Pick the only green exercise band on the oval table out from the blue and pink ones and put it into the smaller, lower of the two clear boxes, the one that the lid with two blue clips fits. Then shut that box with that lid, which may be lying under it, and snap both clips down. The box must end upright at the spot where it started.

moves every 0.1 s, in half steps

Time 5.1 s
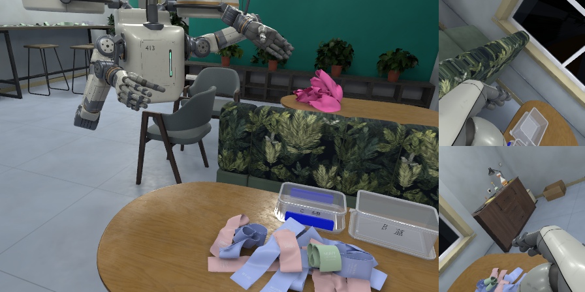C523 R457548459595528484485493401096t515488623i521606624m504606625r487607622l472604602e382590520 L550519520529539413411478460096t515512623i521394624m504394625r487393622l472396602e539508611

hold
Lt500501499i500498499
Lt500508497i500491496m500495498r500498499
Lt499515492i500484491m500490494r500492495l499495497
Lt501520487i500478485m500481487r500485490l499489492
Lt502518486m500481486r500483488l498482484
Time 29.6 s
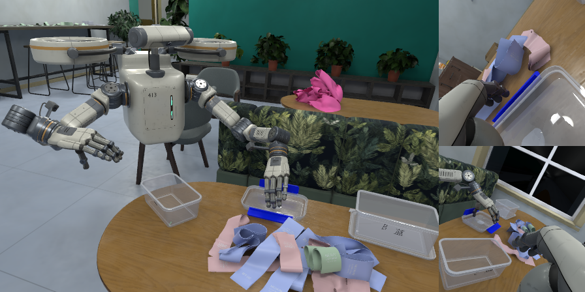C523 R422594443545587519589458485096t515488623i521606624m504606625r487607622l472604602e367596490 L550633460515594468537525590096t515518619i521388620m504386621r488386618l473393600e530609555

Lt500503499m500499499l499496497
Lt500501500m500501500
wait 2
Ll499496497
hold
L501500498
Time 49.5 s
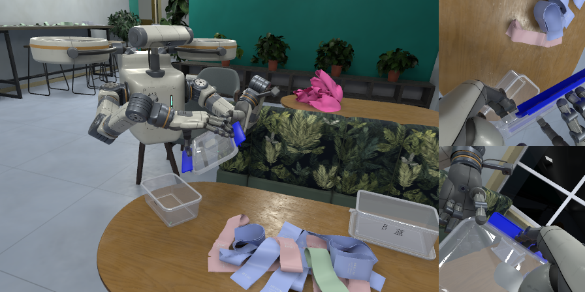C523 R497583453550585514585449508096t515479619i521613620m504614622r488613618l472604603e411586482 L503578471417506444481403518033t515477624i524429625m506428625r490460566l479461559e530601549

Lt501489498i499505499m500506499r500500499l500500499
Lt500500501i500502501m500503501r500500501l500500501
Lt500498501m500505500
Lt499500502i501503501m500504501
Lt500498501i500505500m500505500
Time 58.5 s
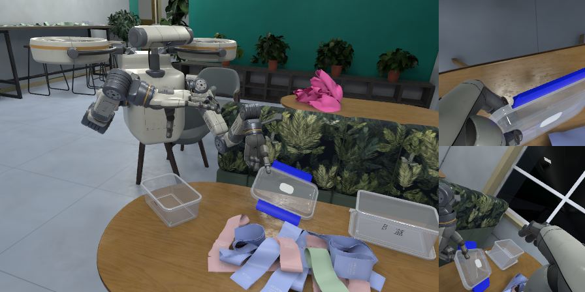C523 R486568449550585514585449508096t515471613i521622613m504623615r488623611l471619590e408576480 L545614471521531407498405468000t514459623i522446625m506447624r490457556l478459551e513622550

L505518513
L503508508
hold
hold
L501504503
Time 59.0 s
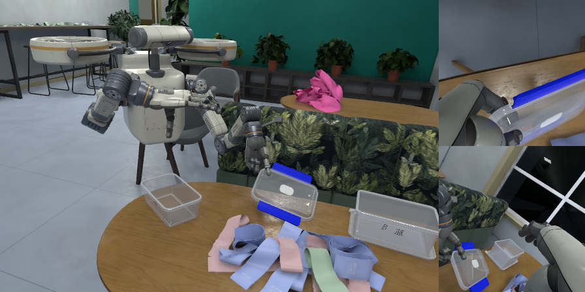C523 R486568449550585514585449508096t515471613i521622613m504623615r488623611l471619590e408576480 L545617473521531407498405468000t514459623i521446625m506447624r490457556l478459551e512623552

L500500504
L501472503
L500438496e519466473
L496422485499500502500e520452461
L493426473498502505500e512448455
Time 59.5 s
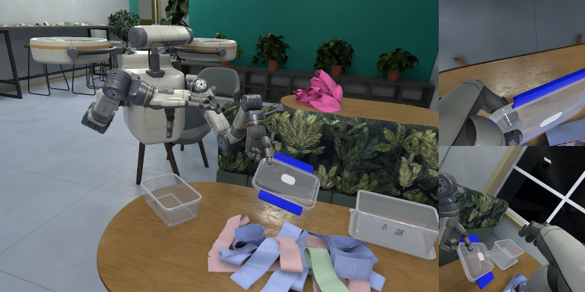C523 R486568449550585514585449508096t515471613i521622613m504623615r488623611l471619590e408576480 L545604472521531407499405468000t514459623i521446625m506447624r490457556l478459551e515617547

L490438454494502508500
L488452438494502508500t502471485
L490474425492502507500
L489492416490502507500
L491502413493500506500
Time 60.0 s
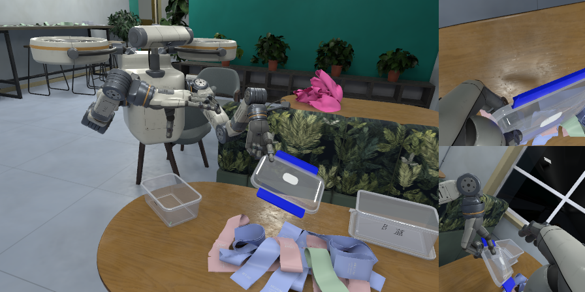C523 R486568449550585514585449508096t515471613i521622613m504623615r488623611l471619590e408576480 L542596452517527405506404474000t514459623i521446625m506447624r490457556l478459551e513604535

L491504413493500506500
L492504415490502507500
L492506415491502505500
L493510429494502504500
L495516447
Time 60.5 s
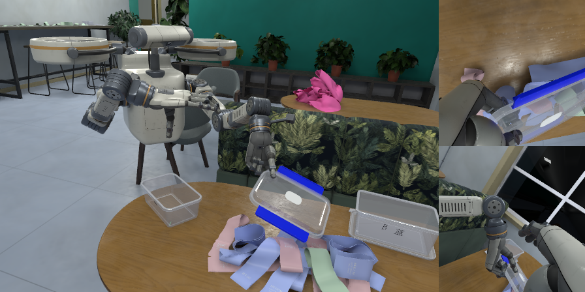C523 R486568449550585514585449508096t515471613i521622613m504623615r488623611l471619590e408576480 L540597431514522403510403479000t514459623i521446625m506447624r490457556l478459551e509590527

L498522460497500501500
L499524469
L501516483
hold
hold
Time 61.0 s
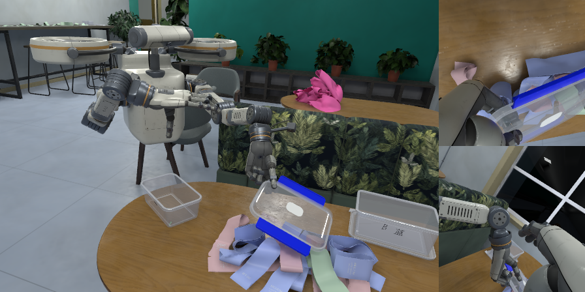C523 R486568449550585514585449508096t515471613i521622613m504623615r488623611l471619590e408576480 L540601425514521403510403480000t514459623i521446625m506447624r490457556l478459551e507582525

hold
L501510498
L502520496
L500526496499500502500
L501524494
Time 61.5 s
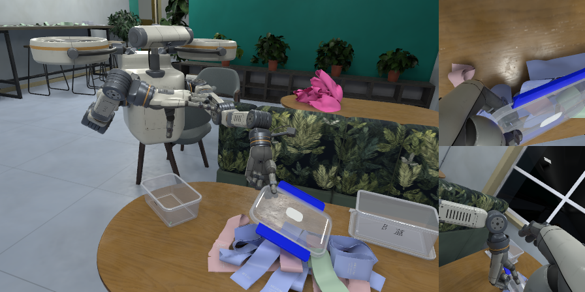C523 R486568449550585514585449508096t515471613i521622613m504623615r488623611l471619590e408576480 L540605424514521403511403480000t514459623i521446625m506447624r490457556l478459551e507582525

L501524494
L500520496498500499500
L499508502502500501500
L499494508505500504500
L497486512505500504500
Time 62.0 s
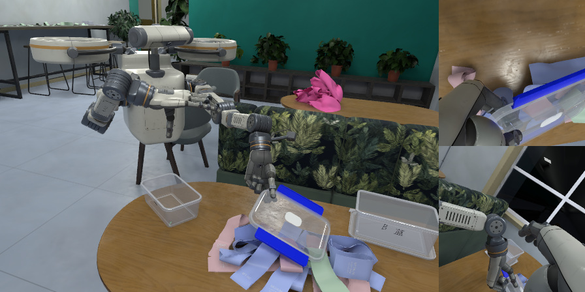C523 R486568449550585514585449508096t515471613i521622613m504623615r488623611l471619590e408576480 L540607425513523404513403479000t514459623i521446625m506447624r490457556l478459551e507582525

L497488512507500503500
L497490512507500503500
L497486512505500502500
L497486512505500504500
L497486512506500505500
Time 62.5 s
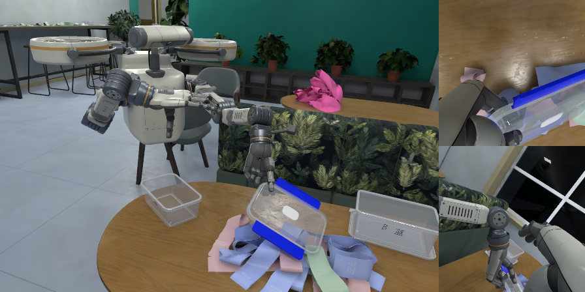C523 R486568449550585514585449508096t515471613i521622613m504623615r488623611l471619590e408576480 L539604428512529405516405473000t514459623i521447625m506447624r490457556l478459551e508581525

L496486514507500503500
L496488514505500502500
L497494507504500502500
L499498502
hold
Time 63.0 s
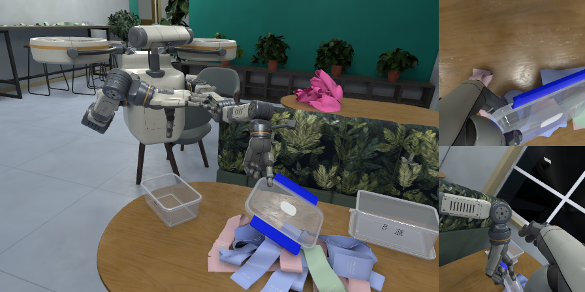C523 R486568449550585514585449508096t515471613i521622613m504623615r488623611l471619590e408576480 L538602430512533406518406470000t514459623i521447625m506447624r490457556l478459551e508580525

hold
hold
L497496507502500501500
L492494514
L491492516502500501500
L491492516503500503500
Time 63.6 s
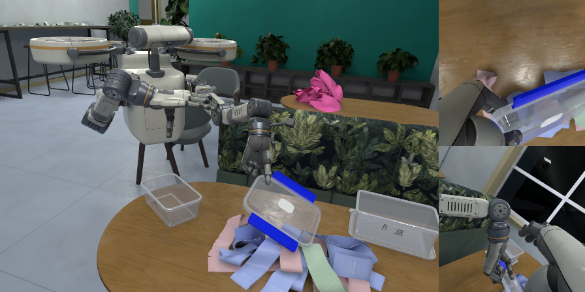C523 R486568449550585514585449508096t515471613i521622613m504623615r488623611l471619590e408576480 L537601432512534407518407469000t514459623i521447625m506447624r490457556l478459551e508584525

L493492516
L493494516502500501500
L495496511
L498498504502500501500
hold
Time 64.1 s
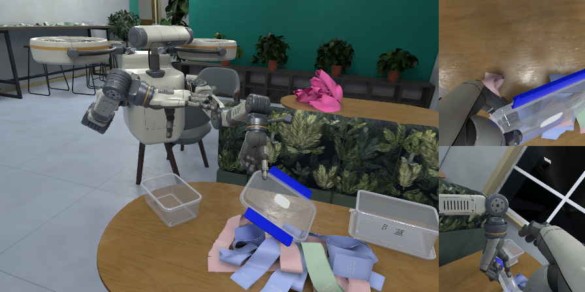C523 R486568449550585514585449508096t515471613i521622613m504623615r488623611l471619590e408576480 L535600436511536407520408467000t514459623i521446625m506447624r490457556l478459551e508587526

hold
hold
hold
hold
hold
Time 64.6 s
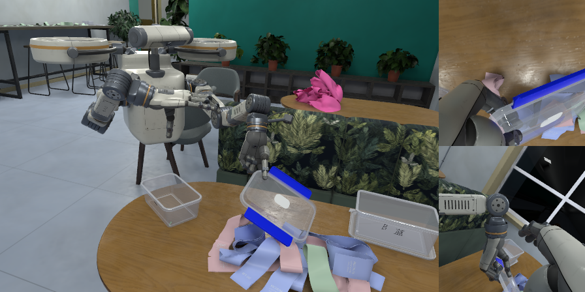C523 R486568449550585514585449508096t515471613i521622613m504623615r488623611l471619590e408576480 L535600436511536407520408467000t514459623i521446625m506447624r490457556l478459551e508586525

hold
hold
L492486494495496498500
L485474489489492495500
L490484474487494494500
L503502460487496494500
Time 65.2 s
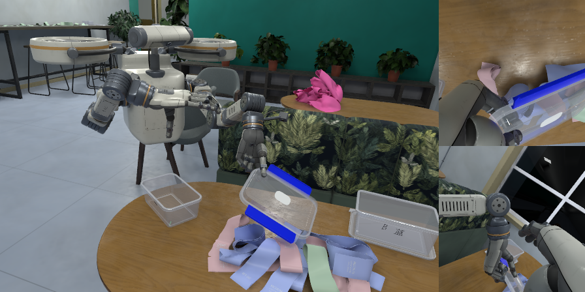C523 R486568449550585514585449508096t515471613i521622613m504623615r488623611l471619590e408576480 L534597431516528405518405475000t514459623i521446625m506447624r490457556l478459551e503587524

L508514453487496494500
L509522456490496493500t502472486
L509532471494498495500
L504540486495500498500
L502544495
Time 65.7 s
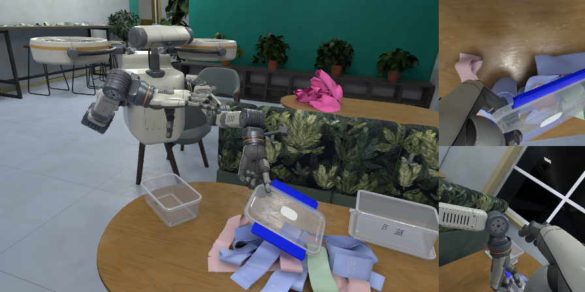C523 R486568449550585514585449508096t515471613i521622613m504623615r488623611l471619590e408576480 L536604423519521404515403482000t514459623i521447625m506448624r490457556l478459551e503584523

L502540496
L500516504504500502500
L501494513508500506500
L500480515510500507500
L499482517510500507500
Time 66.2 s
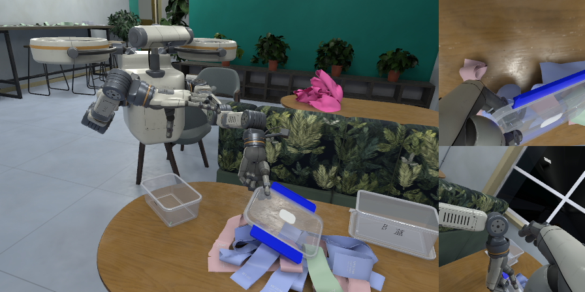C523 R486568449550585514585449508096t515471613i521622613m504623615r488623611l471619590e408576480 L536606426518527405518405476000t514459623i521447625m506448624r490457556l478459551e504583523

L498482519510500507500
L499482517509500509500
L499482517509500509500
L498484519508500506500
L499492513505500502500
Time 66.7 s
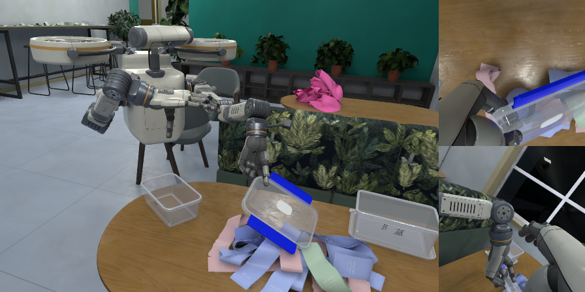C523 R486568449550585514585449508096t515471613i521622613m504623615r488623611l471619590e408576480 L535602431516535408524408469000t514459623i521447625m506448624r490457556l478459551e505579523

hold
L500500500
hold
hold
L499500506501500503500
L499500513503500503500
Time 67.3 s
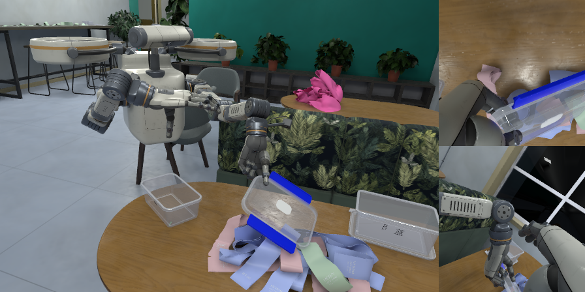C523 R486568449550585514585449508096t515471613i521622613m504623615r488623611l471619590e408576480 L535602431515536408525409468000t514459623i521447625m506448624r490457556l478459551e505580523

L498500514505500502500
L498498514
L499498508502500501500
hold
L500500500
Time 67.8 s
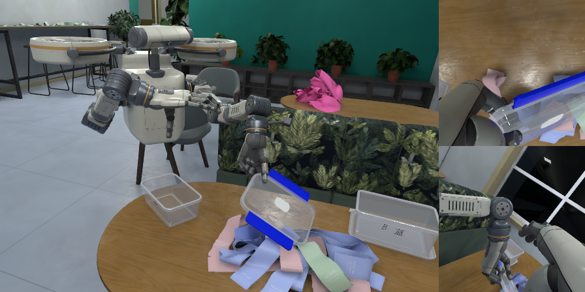C523 R486568449550585514585449508096t515471613i521622613m504623615r488623611l471619590e408576480 L535602434515539409526410466000t514459623i521447625m506448624r490457556l478459551e504582523

hold
hold
L497492501498500499500
L496484500496500498500
L494480499495500496500
L493478501492500494500
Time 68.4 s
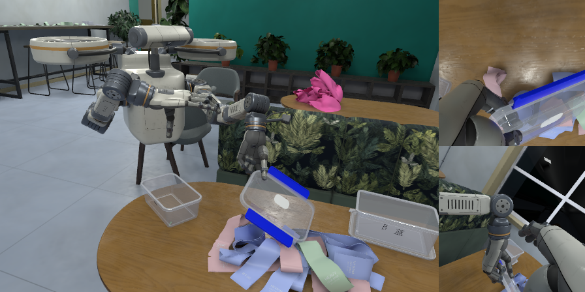C523 R486568449550585514585449508096t515471613i521622613m504623615r488623611l471619590e408576480 L534599434515536408525409468000t514459623i521447625m506448624r490457556l478459551e503583523

L490474502490500493500
L492474503492498494500
L495482502495500496500
hold
hold
